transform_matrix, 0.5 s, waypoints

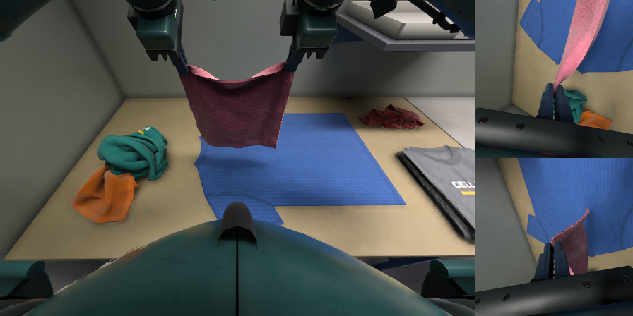R 491 -116 1163, 47 0 -88, -88 0 -47, 4. L 492 118 1159, 47 0 -88, -88 0 -47, 4. Base. Head 0 50. Camera 106 0 1309, 64 0 -77, 0 -100 0
right matrix: -0.001 -0.880 0.475 0.491 -1.000 -0.001 -0.003 -0.116 0.003 -0.475 -0.880 1.163; gripper: 0.004
left matrix: 0.002 -0.884 0.467 0.492 -1.000 -0.004 -0.002 0.118 0.004 -0.467 -0.884 1.159; gripper: 0.004
base: 0.000 0.000 0.000
head: -0.001 0.872

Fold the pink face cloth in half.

right matrix: -0.003 -0.879 0.476 0.491 -1.000 0.002 -0.003 -0.116 0.002 -0.476 -0.879 1.163; gripper: 0.000
left matrix: 0.002 -0.883 0.470 0.492 -1.000 -0.003 -0.002 0.118 0.004 -0.470 -0.883 1.159; gripper: 0.000
